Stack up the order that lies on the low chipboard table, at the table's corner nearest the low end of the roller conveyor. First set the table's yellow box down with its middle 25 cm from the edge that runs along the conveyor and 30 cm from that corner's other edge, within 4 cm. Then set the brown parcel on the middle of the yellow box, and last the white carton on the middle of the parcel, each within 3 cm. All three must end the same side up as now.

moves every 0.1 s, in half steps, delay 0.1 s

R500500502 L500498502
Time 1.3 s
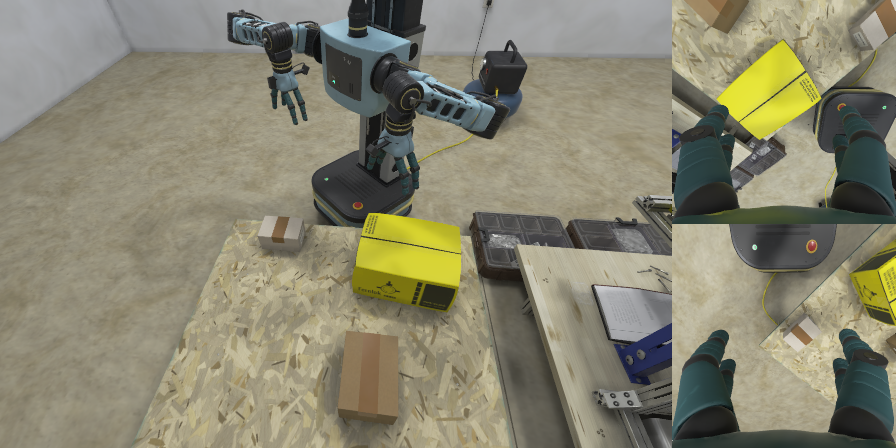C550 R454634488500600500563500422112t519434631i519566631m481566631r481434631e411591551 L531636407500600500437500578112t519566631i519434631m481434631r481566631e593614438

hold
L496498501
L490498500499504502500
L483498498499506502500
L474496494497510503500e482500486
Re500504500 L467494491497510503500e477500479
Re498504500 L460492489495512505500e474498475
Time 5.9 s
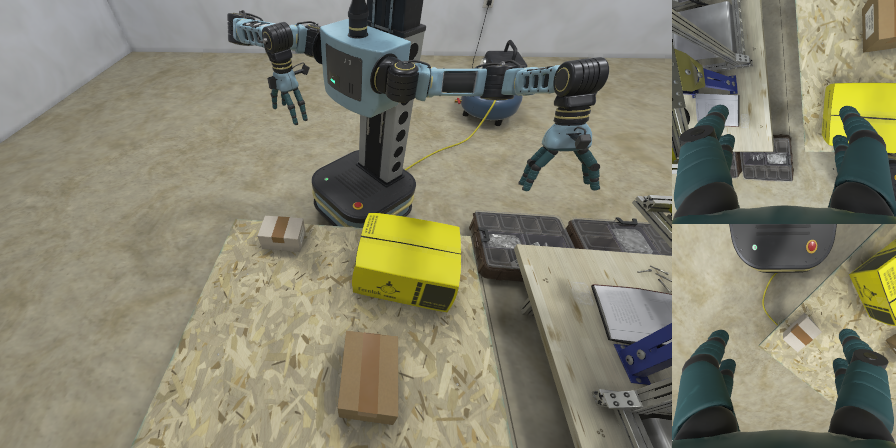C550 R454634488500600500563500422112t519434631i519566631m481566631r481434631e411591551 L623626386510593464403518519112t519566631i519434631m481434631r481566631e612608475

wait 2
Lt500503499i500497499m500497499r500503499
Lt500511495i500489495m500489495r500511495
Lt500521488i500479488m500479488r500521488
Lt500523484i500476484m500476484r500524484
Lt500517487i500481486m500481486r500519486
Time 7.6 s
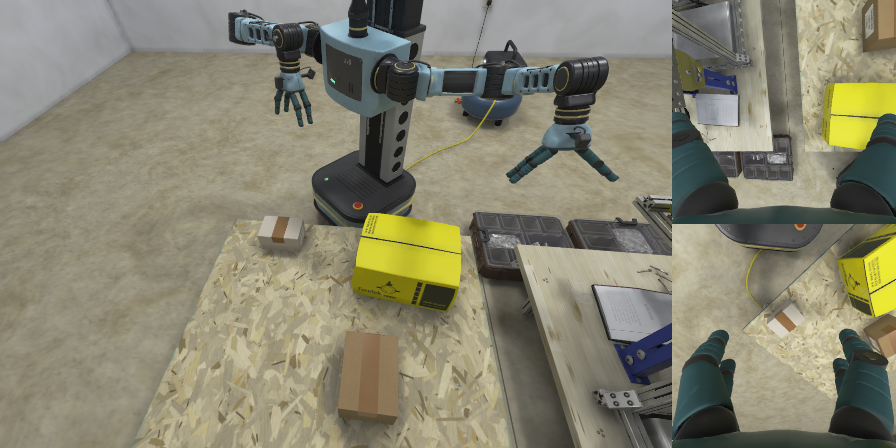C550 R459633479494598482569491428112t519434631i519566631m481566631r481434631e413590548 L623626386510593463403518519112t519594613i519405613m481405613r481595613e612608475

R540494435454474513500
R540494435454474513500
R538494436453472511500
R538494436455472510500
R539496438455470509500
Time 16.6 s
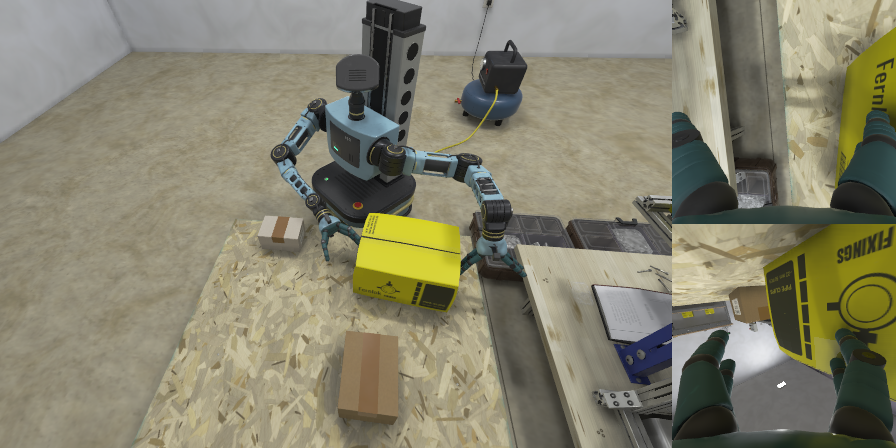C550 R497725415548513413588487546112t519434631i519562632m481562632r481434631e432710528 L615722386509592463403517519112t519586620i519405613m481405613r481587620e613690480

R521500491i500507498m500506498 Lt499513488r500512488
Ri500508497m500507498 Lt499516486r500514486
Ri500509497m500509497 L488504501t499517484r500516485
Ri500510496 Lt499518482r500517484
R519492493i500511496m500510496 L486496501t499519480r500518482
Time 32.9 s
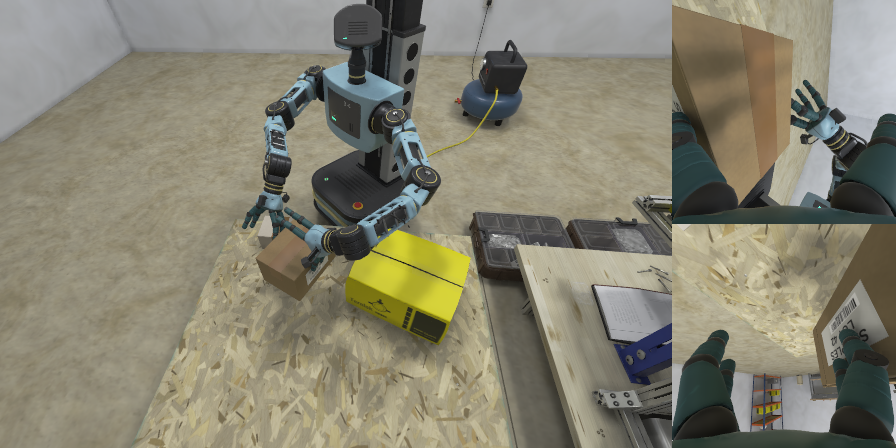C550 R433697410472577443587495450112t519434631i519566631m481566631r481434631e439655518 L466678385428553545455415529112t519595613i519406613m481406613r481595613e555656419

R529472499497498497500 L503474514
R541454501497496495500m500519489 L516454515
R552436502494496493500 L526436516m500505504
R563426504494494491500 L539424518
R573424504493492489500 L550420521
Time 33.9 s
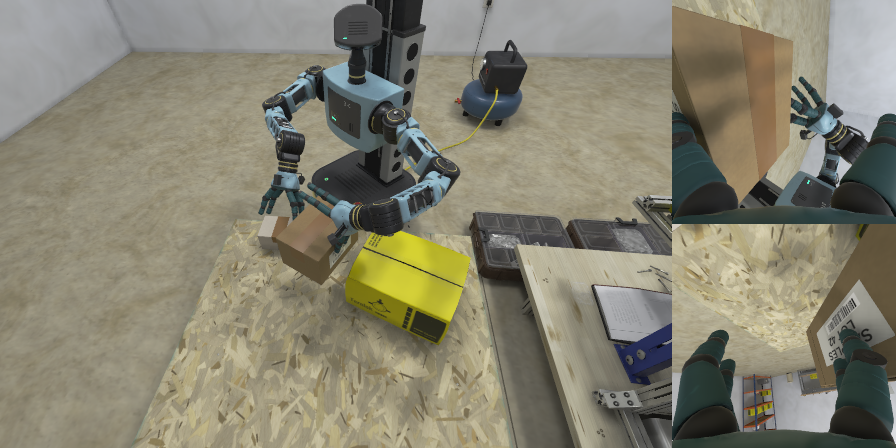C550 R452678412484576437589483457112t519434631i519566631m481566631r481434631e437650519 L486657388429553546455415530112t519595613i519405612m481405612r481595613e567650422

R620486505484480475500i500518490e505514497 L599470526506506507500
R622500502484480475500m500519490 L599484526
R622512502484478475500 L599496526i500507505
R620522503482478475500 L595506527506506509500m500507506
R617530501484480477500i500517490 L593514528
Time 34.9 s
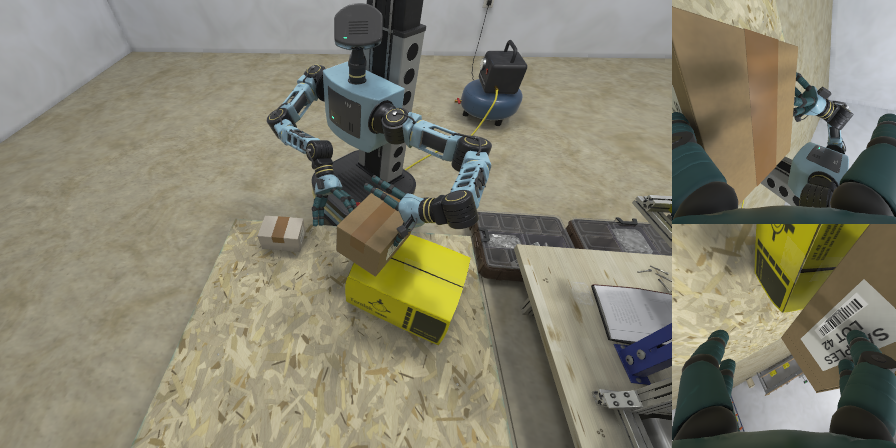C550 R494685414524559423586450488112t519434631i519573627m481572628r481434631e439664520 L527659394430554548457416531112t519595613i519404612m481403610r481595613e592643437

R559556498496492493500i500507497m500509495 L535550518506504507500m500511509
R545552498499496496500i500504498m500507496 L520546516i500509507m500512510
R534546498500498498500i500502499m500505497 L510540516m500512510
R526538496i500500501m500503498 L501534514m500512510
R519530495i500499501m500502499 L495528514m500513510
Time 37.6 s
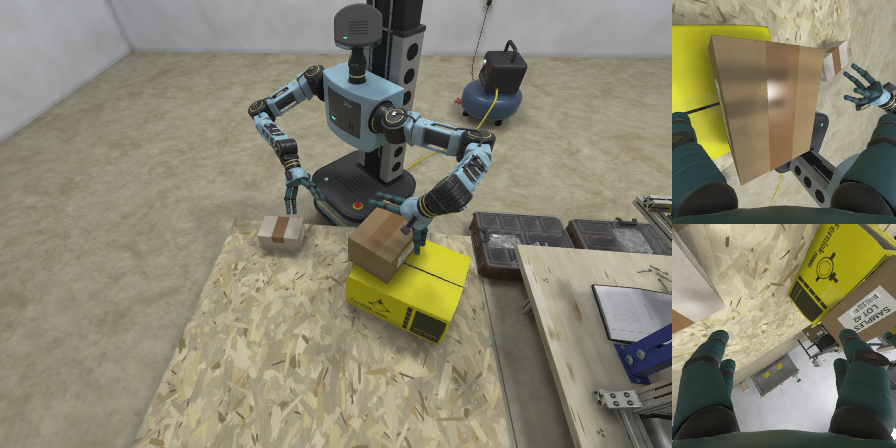C550 R461700446532555423584445496112t519434631i519566631m481567631r481434631e410672557 L535671393458586530431448551112t519595613i519406613m481407614r481595613e596640441

R380500594500496500500 L485528508470500462500
R381500596500496500500 L483532508471500464500
R380498594500496500500 L483536508474500467500
R381500596 L483538508476500469500
R382500593500496500500 L484542510479500472500
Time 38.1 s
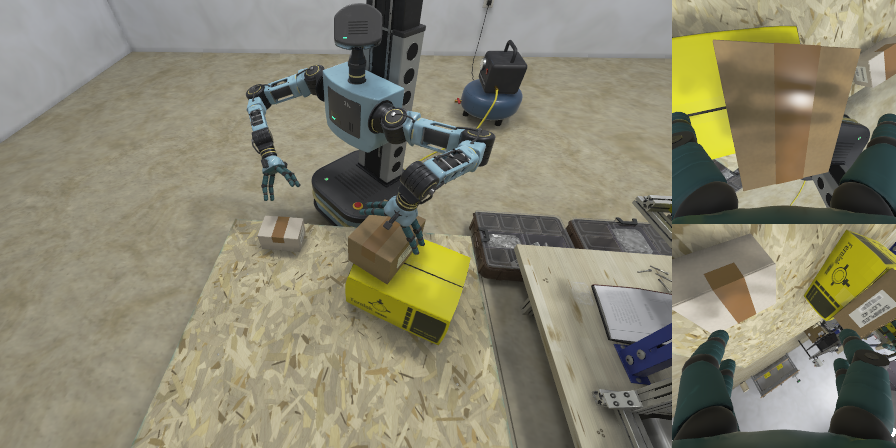C550 R437700465534555424584445498112t519434631i519566631m481567631r481434631e405667582 L533677394482598512422479559112t519595613i519406613m481407614r481595613e595639440

R380500594500496500500e515486589 L485542508482500477500
R382500593500496500500e516484576 L489544507486502483500
R386500592500496500500 L495540505489502488500
R394498584 L499534504
R412498572 L500522502
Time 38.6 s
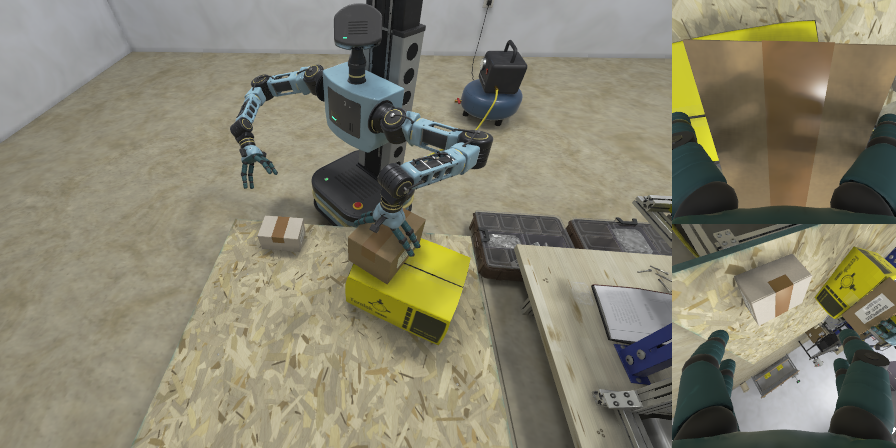C550 R414701483536555425584445500112t519434631i519566631m481567631r481434631e407665600 L530686395498600500420498560112t519595612i519406613m481407614r481595612e593640439

R432498553500498500500 L504516499500498500500
R460500532 L516512488500496498500t500498502r500496503
L530510479499494496500r500495504
L542508470497492497500t500497503r500494505
L551508463497490497500t500497503r500496503
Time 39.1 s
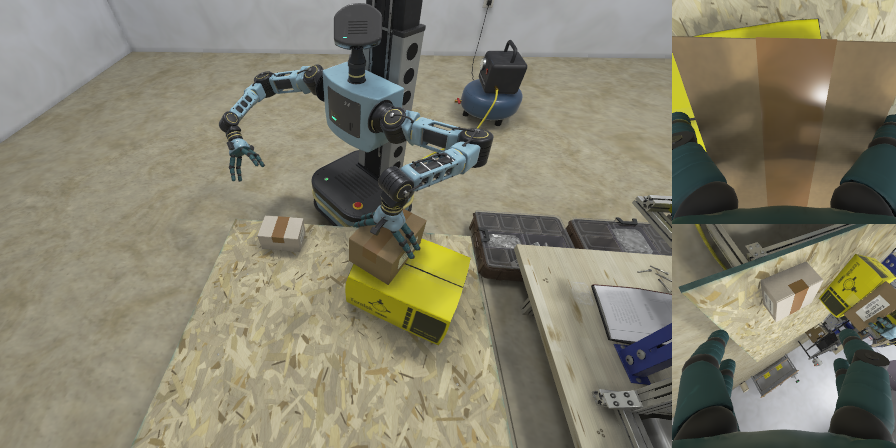C550 R401701494537555425584445501112t519434631i519566631m481567631r481434631e409664605 L531688394497600500420498559112t519596611i519406613m481407614r481596612e594639439

R500498500 L554508461497488495500t500497503
L556508460497488495500t500497503
L558508460497488495500m500498498e508502508
L558510460497488495500t500496503
L555510463497490495500
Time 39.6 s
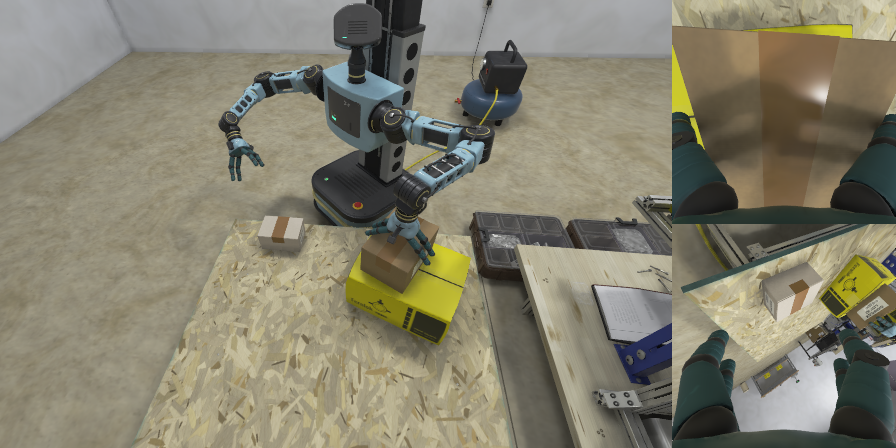C550 R400701494537555425584445501112t519434631i519566631m481567631r481434631e409664605 L541688387497600500416497554112t519596612i519406613m481407614r481594613e595638441

L548510466497490495500
L534510478
L522510487r500500499
L513510493m500498498r500501499
Lt500501500
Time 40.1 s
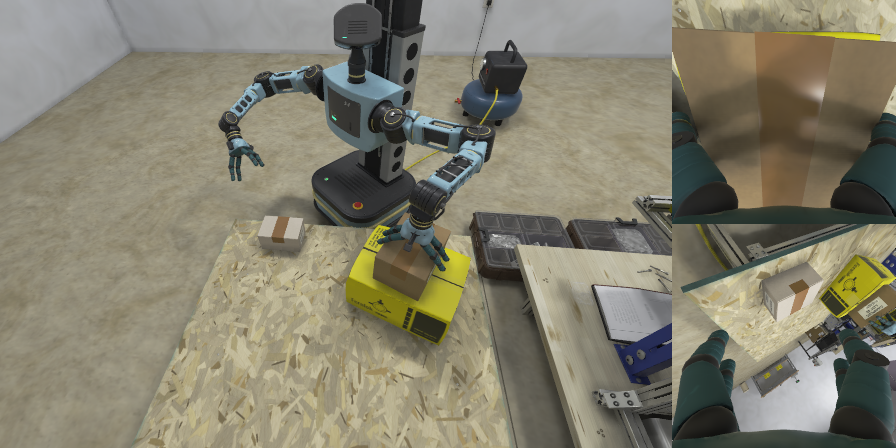C550 R400701494537555425584445501112t519434631i519566631m481567631r481434631e409664605 L548688381497600500413497549112t519592615i519406613m481406613r481592615e596638442

Lt500501499r500502498
hold
Lm500499499r500501499
hold
R501500498
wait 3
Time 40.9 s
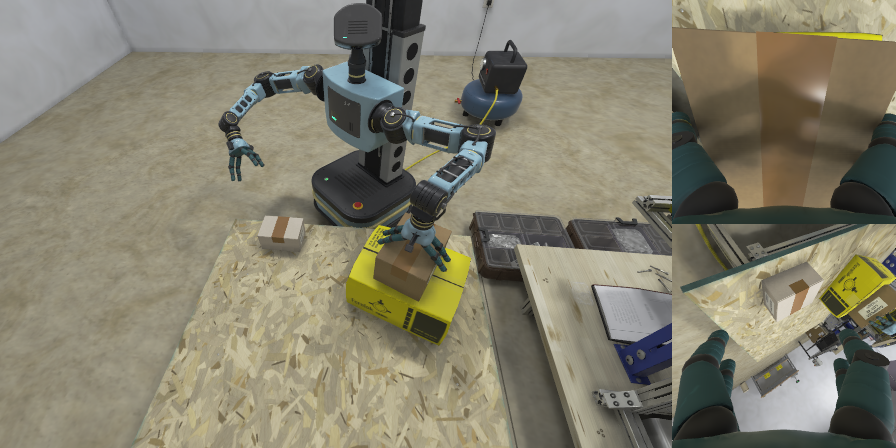C550 R401701493537555425584445501112t519434631i519566631m481567631r481434631e409664605 L549688381497600499413498549112t519594613i519406613m481406613r481595612e596638442

L506490499
L504470499
L492444510497504497500t499500500
L474428529498510499500t500501499
L443436554496520501500
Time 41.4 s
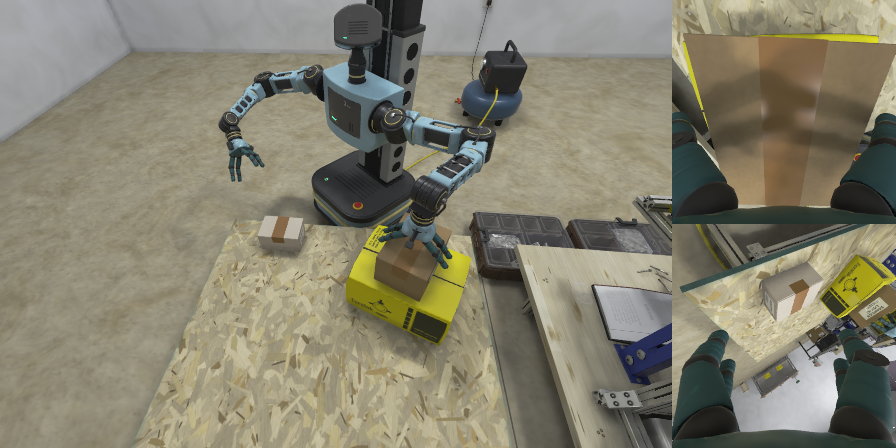C550 R401701493537555425584445501112t519434631i519566631m481567631r481434631e409664605 L548683381499600499413499550112t518593614i519406613m481406613r481594613e596638442

L419460576496528501500
L404484592495534503500
L398496600495536505500
L397504602497538507500
L394508601497538507500
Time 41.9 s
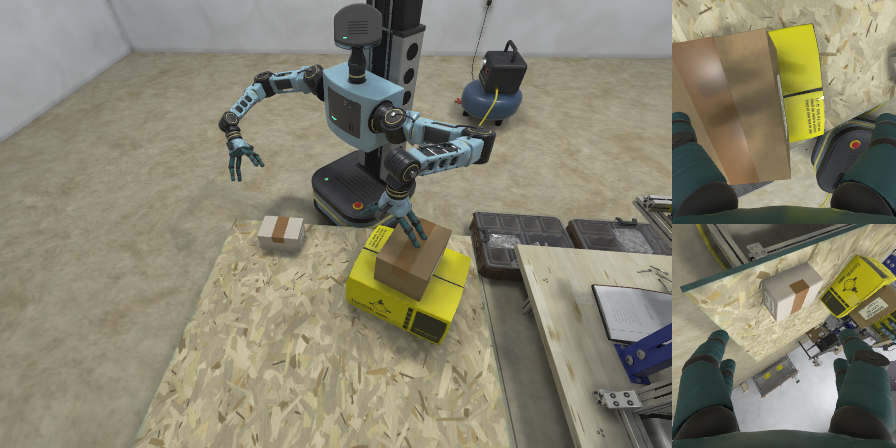C550 R401701493537555425584445501112t519434631i519566631m481567631r481434631e409664605 L531676397497600495425501566112t519593614i519406613m481406613r481594613e596638441

L392510599497538507500
L391510597497538507500t500494504i500507505m500507505r500493505
L388510594497538507500i500512508m500511508r500488508
L386508590498538509500t500494504i500506504m500506504r500494504
L380508586498538509500t500495503i500506503m500505503r500494503
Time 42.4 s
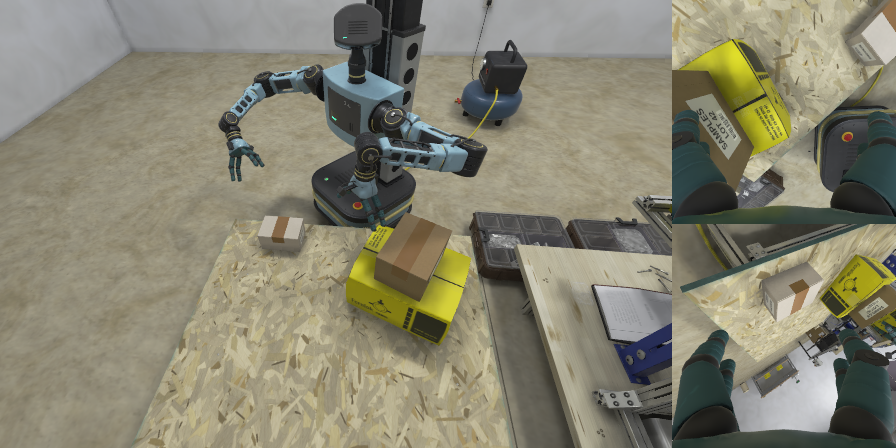C550 R401701493537555425584445501112t519434631i519566631m481567631r481434631e409664605 L509678416492599493445501583112t519587618i519413618m481413618r481587618e588643433

L377508580500538508500t500497502i500504503m500503502r500496503e382556435
L372510569500538508500t500490506i500516509m500515509r500484509
L368512560498538509500t500497502i500506504m500505503r500494504
L369524553498536509500t500489505i500516507m500517507r500484507
L372538549498534509500t500504497i500493495m500495496r500507495
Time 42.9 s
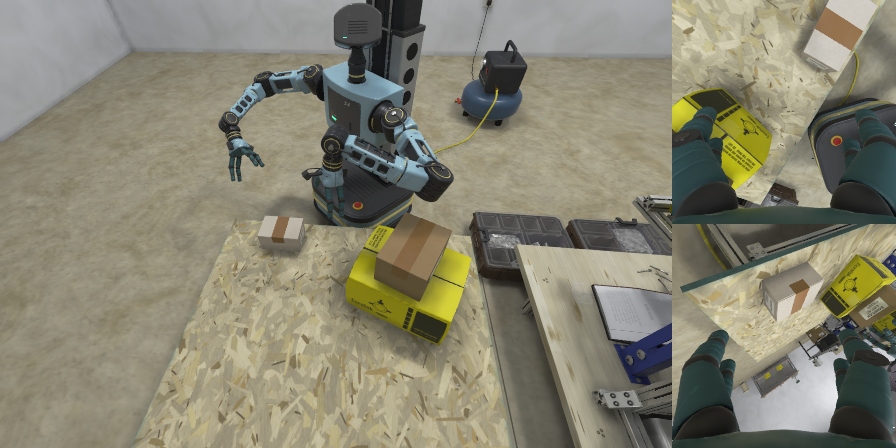C550 R401701493537555425584445501112t519434631i519566631m481567631r481434631e409664605 L484681430486599495468500595112t519579623i519425625m481423625r481575625e564654421

L377556545500532508500t500505497
L382570540500532508500i500490494
L388584539500530508500r500505497
L396592537498528509500i500498499r500502499
L403600535498526509500
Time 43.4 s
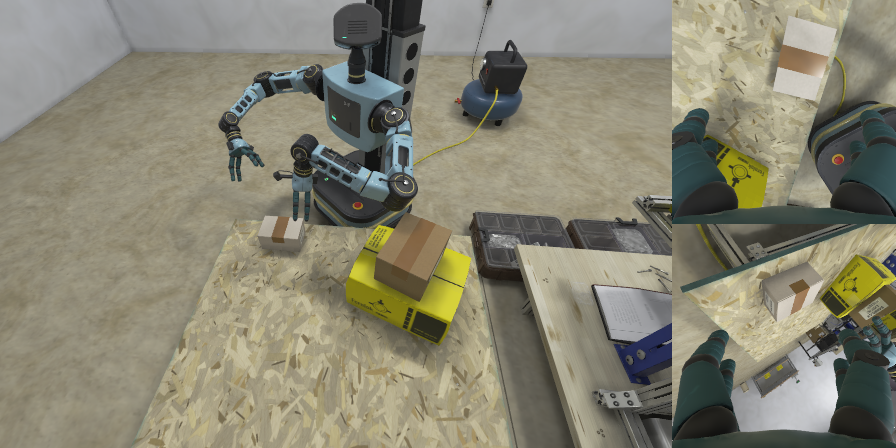C550 R401701493537555425584445501112t519434631i519566631m481567631r481434631e409664605 L459693439482598499490500600112t519582621i519419621m481419621r481582621e540663419

L409604532500524508500e440540522
L416606528500522508500
L424602526500520508500
L441586520499516506500
L457568516499512504500
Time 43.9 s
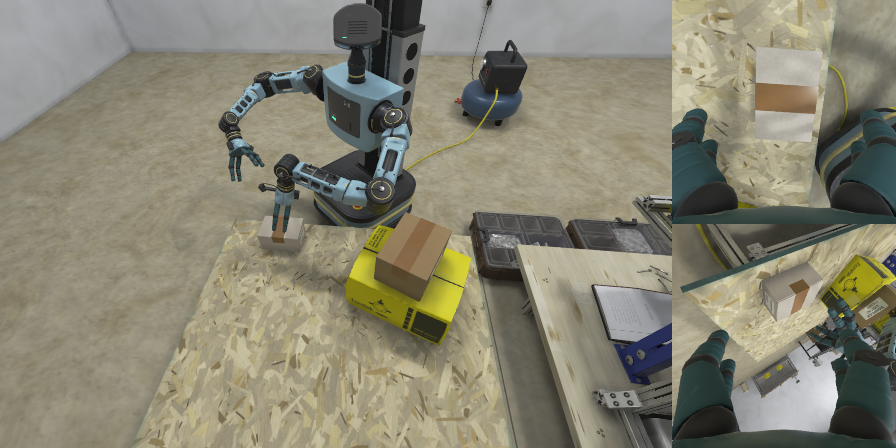C550 R401701493537555425584445501112t519434631i519566631m481567631r481434631e409664605 L441714445478598502506499600112t519582621i519418621m481418621r481582621e527671424

L475542508499508504500
L488522503
hold
hold
hold
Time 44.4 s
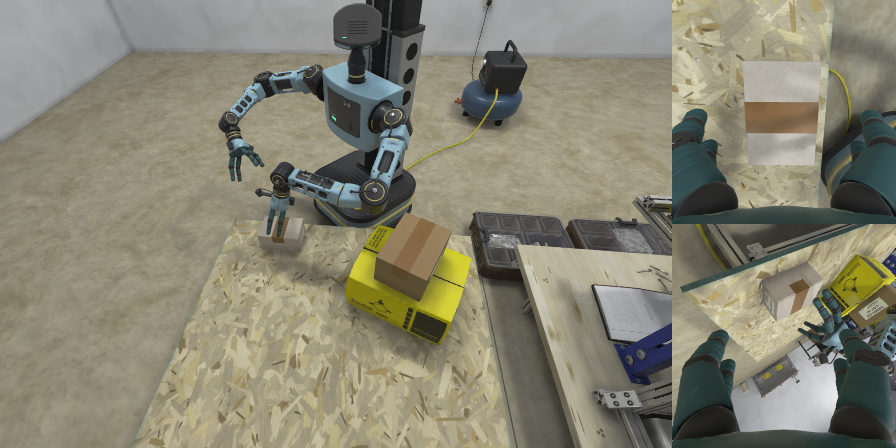C550 R401701493537555425584445501112t519434631i519566631m481567631r481434631e409664605 L436721447476597502511500599112t519582621i519418621m481418621r481582621e523675427

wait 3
L501500498
hold
hold
L502500500
hold
hold
L502516500
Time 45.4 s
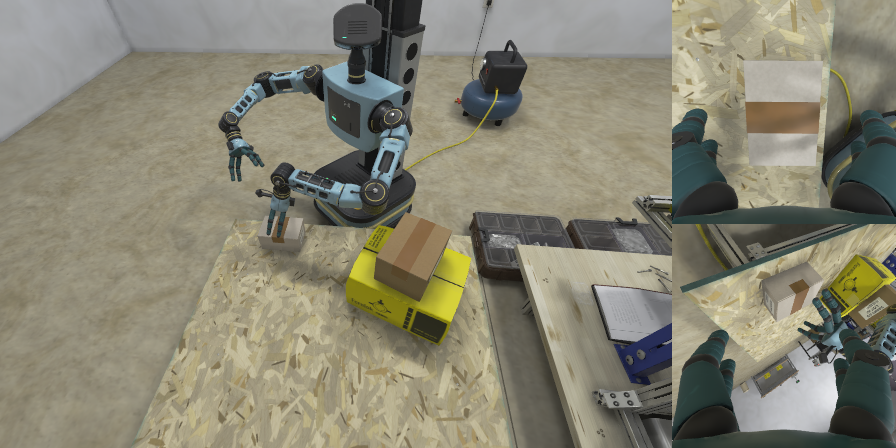C550 R401701493537555425584445501112t519434631i519566631m481567631r481434631e409664605 L436721446476597502511500599112t519582621i519418621m481418621r481582621e523675427

L501534498t500495504i500507505m500505504r500493505
L501554498t500489507i500511507r500489507
L501562498i500505503r500495503
L500562500i500505503m500506503r500495503
L500558500t500499500i500501500m500502501r500499500
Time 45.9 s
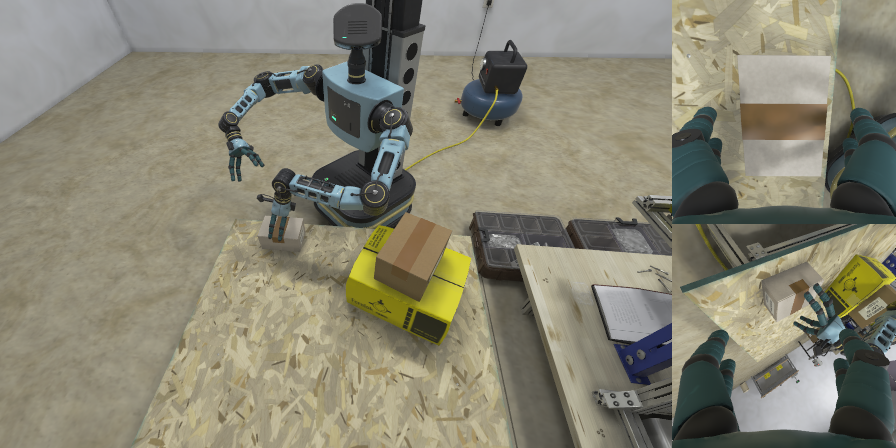C550 R401701493537555425584445501112t519434631i519566631m481567631r481434631e409664605 L436728446476597503511500599112t519574627i519425626m481423624r481575626e524678428

L502550501t500496501i500507503m500507503r500493503
L502540500t500500501i500502502m500503502r500498502
L502526500t500497501i500504502m500504502r500496502
Lt500492503i500511504m500511504r500489504
Lt500501499i500499500m500500501r500501500
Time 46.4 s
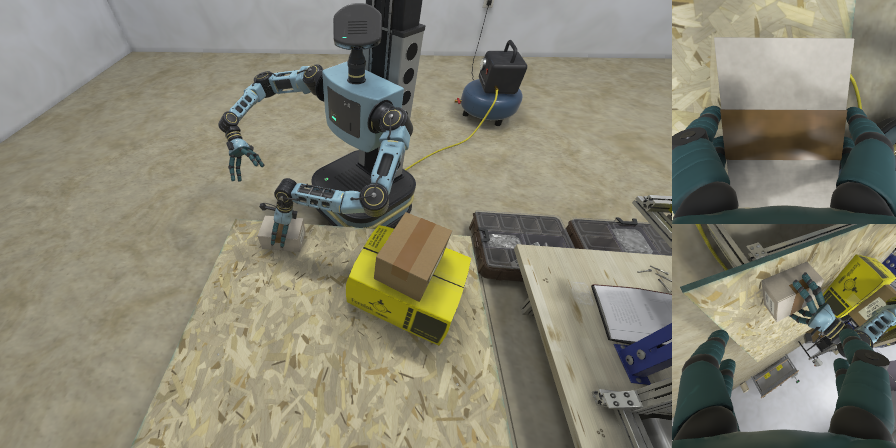C550 R401701493537555425584445501112t519434631i519566631m481567631r481434631e409664605 L436738446476597503511500599112t519570629i519429628m481428627r481571628e524681430

Lt500500501i500500501m500495498r500504498
Lt500489503i500514504m500504502r500495503
Lt500482505i500525506m500515506r500484506
Lt500479504i500529505m500523507r500477507
Li500527504
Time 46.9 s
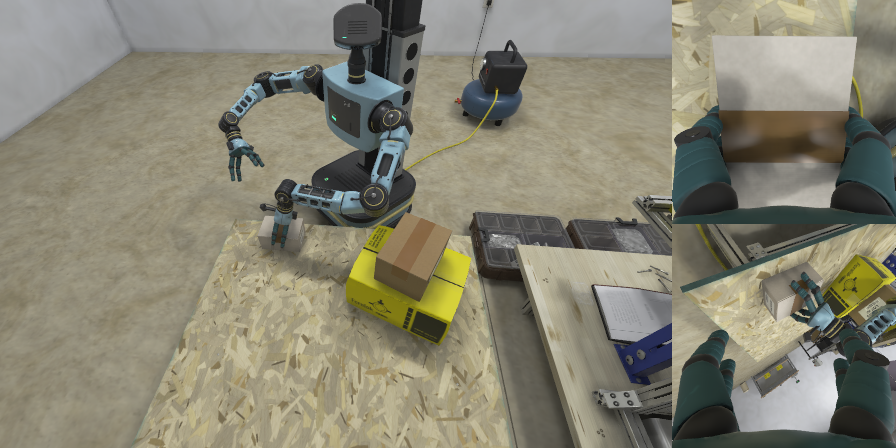C550 R401701493537555425584445501112t519434631i519566631m481567631r481434631e409664605 L436738446476597502511500599112t519564631i519435630m481431629r481569629e524682430

Li500526504
Lm500516505
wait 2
L500488500
L500476500e500486492
L500462500
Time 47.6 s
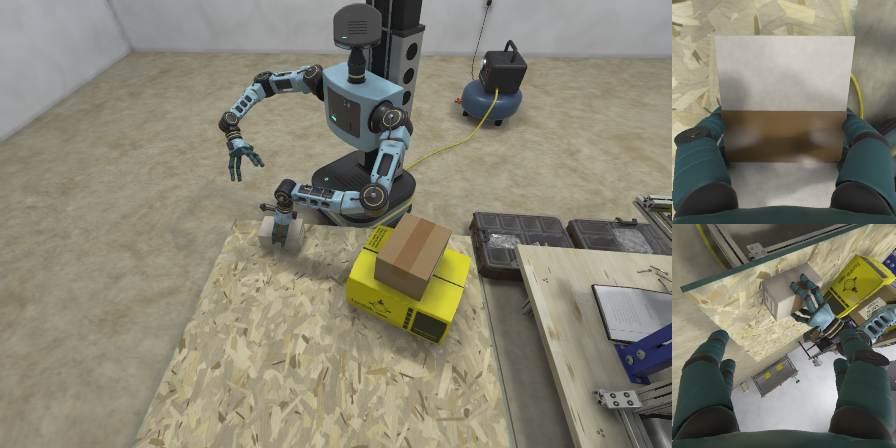C550 R401701493537555425584445501112t519434631i519566631m481567631r481434631e409664605 L436738446477597502511500599104t519560631i519439631m481436631r481563631e524682430

L502454501
L502452501
L502456500
L500470500
L500482500
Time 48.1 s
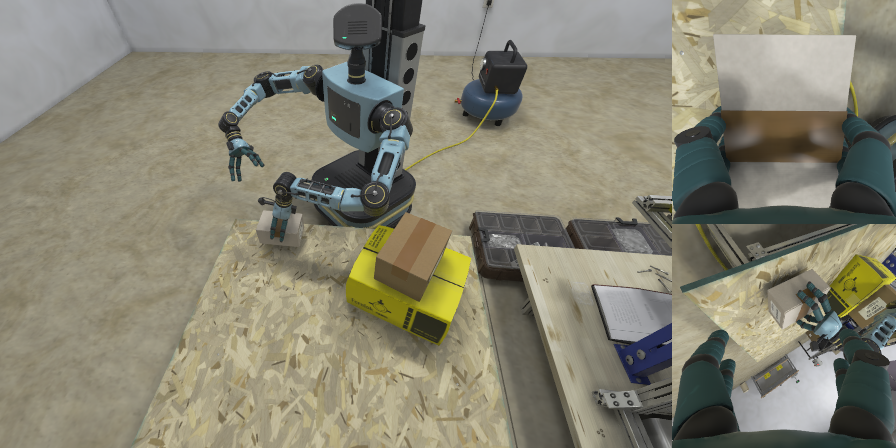C550 R401701493537555425584445501112t519434631i519566631m481567631r481434631e409664605 L436730446476597502511500599104t519560631i519440631m481436631r481563631e524678428

hold
Li500524504m500513504r500486504
hold
hold
L506480499500498500500
L511462495
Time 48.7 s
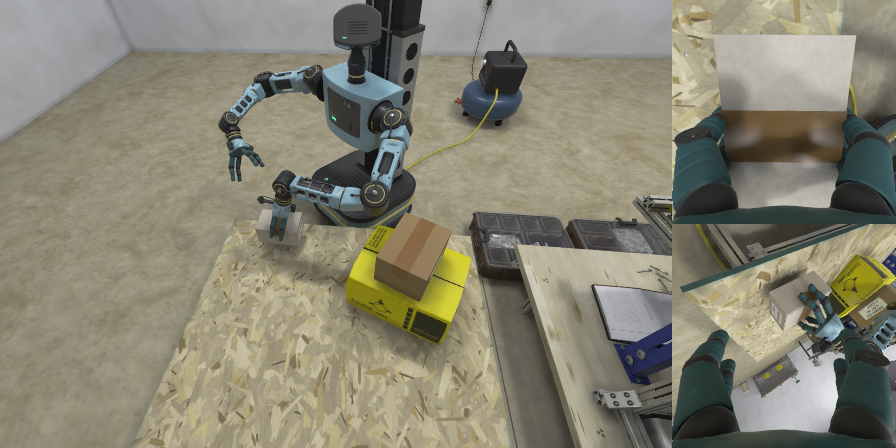C550 R401701493537555425584445501112t519434631i519566631m481567631r481434631e409664605 L436729446476597502511500599104t519560631i519440631m481436631r481563631e524678428

L521430491500494500500
L532408486500492500500
L543388480500488500500
L552378476500486500500
L563374473500482500500t500485503i500525504r500487504e541450474
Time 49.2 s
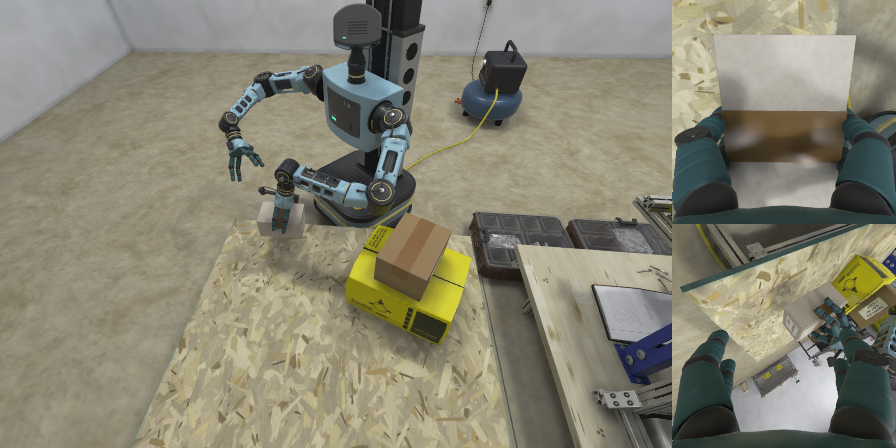C550 R401701493537555425584445501112t519434631i519566631m481567631r481434631e409664605 L442713443476597501506500600104t519560631i519440631m481436631r481563631e527673425

L573376469500480498500e547446475
L582380466500478498500
L592388462501476498500
L602398460501474498500
L607406458501472498500
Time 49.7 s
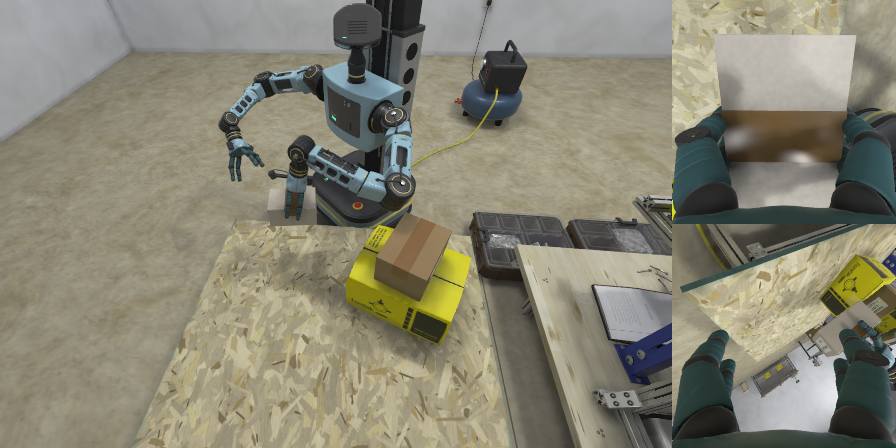C550 R401701493537555425584445501112t519434631i519566631m481567631r481434631e409664605 L457689437475597498491500600103t519560631i519440631m481436631r481564631e538663420

L615416457500470498500
L621424453500468498500
L624432448500466498500
L623434447501466498500m500512503r500488503
L625438444501464498500
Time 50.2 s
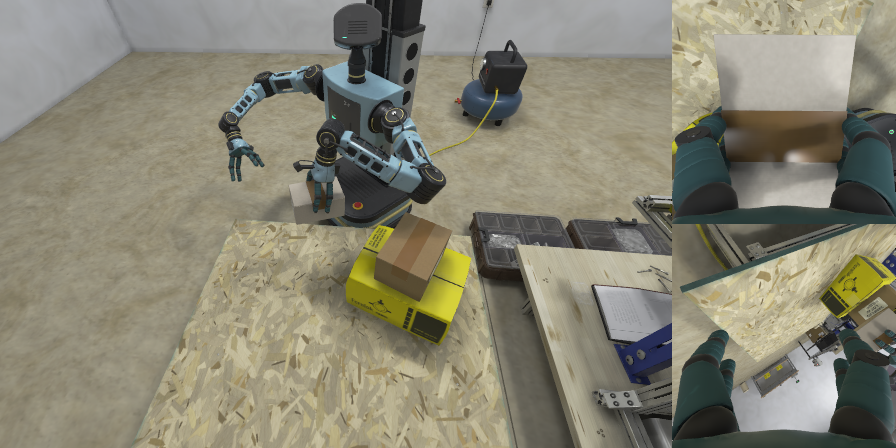C550 R401701493537555425584445501112t519434631i519566631m481567631r481434631e409664605 L480673427476597492470500595103t519560631i519440631m481436631r481563631e558655419

L624440442501464498500
L625444438500464498500
L625446436500464498500
L624450432500464498500e588462561
L621452431500464498500e576470560
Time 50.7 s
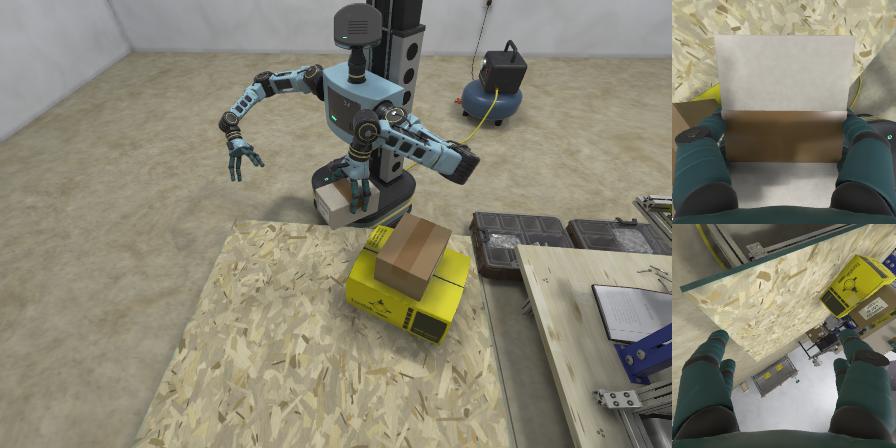C550 R401701493537555425584445501112t519434631i519566631m481567631r481434631e409664605 L505662415479597488447499585103t519560631i519440631m481437631r481563631e582645429

L620456427500462498500e562480555
L620460425500462498500
L620468423500462498500t500484503m500510503
L620480423500464498500e540478550
L616496426500464498500e539472554
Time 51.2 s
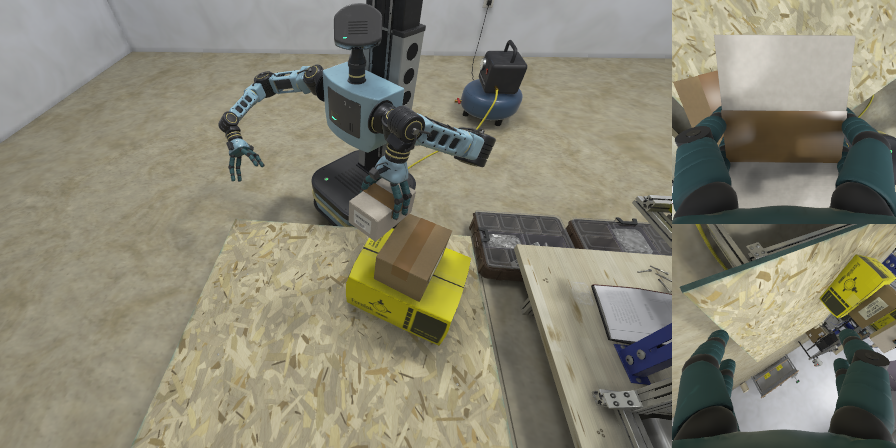C550 R401701493537555425584445501112t519434631i519566631m481567631r481434631e409664605 L529654400483597483428499569103t519559631i519440631m481437631r481563631e595640440

L609512431500466498500
L594532443500470498500
L574546456498476499500
L551550472498484499500
L531544484
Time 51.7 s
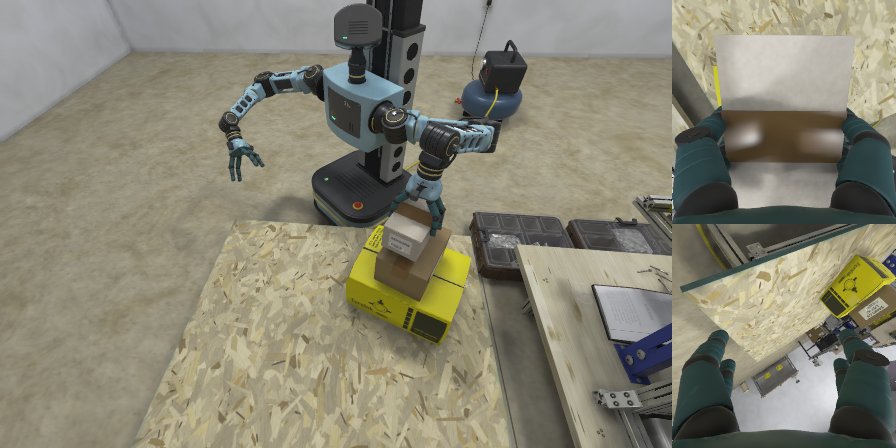C550 R401701493537555425584445501112t519434631i519566631m481567631r481434631e409664605 L548660387487597480415499553103t519559631i519440631m481437631r481563631e601636450

L517536494
L508528498
L504516501i500526503m500510503r500489503
hold
hold
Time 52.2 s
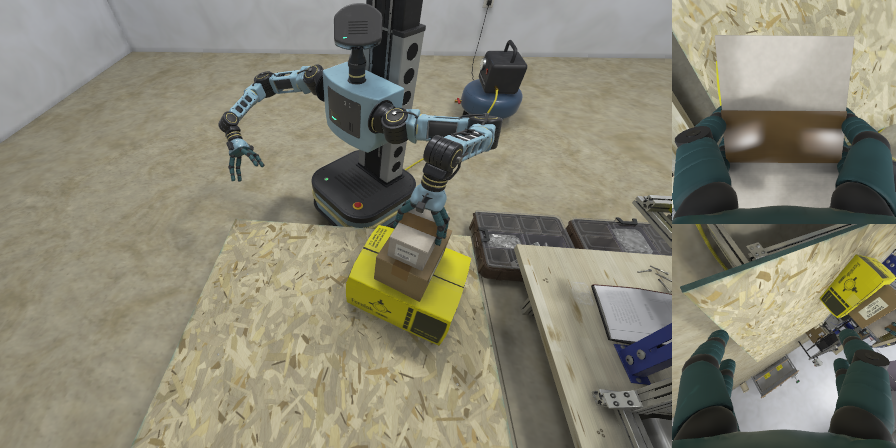C550 R401701493537555425584445501112t519434631i519566631m481567631r481434631e409664605 L551666386488597479414500551103t519559631i519440631m481436631r481563631e604636453

hold
L500504502t500492502i500513503m500505502r500495502
Lt500501500i500499500m500499500r500501500
Lt500502500i500498500m500498500r500502500
Lt500503500i500497500m500497500r500503500
Lt500510498i500492498m500492497r500508497
Lt500515493i500486494m500488493r500513493
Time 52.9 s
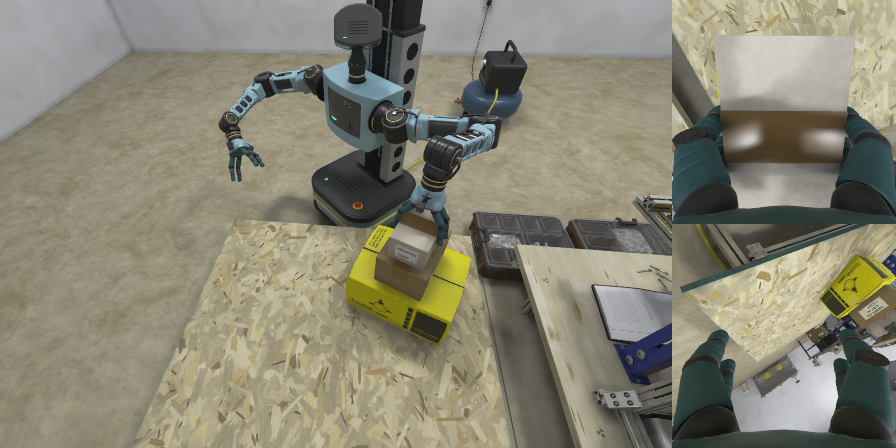C550 R401701493537555425584445501112t519434631i519566631m481567631r481434631e409664605 L551666386488597479414500551112t519564630i519434630m481430629r481568629e604636454

Lt500515492i500486493m500489493r500512493
Lt500506496i500493496m500494496r500506496
Lt500499500i500499499m500501500r500499500
Li500502501m500504502r500497502
L500490502
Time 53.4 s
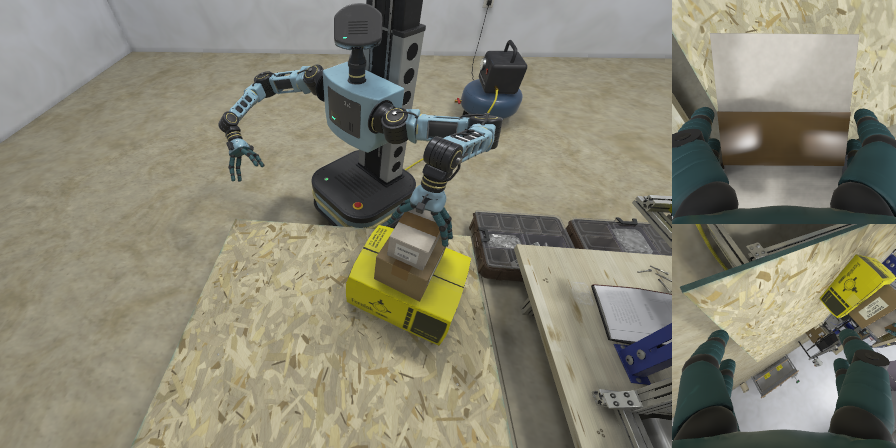C550 R401701493537555425584445501112t519434631i519566631m481567631r481434631e409664605 L551667386488597479414500551112t519577624i519423625m481421623r481578624e604636454

L503476503
L503456505
L506438509
L505426519498500500500
L506422536495498503500
